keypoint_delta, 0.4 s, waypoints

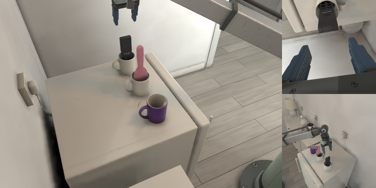R -71 431 865, -10 97 22, -92 0 -40, 68. Camera 1563, -1 71 71, 100 1 0

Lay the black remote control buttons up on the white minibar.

R500602500500499500500499501
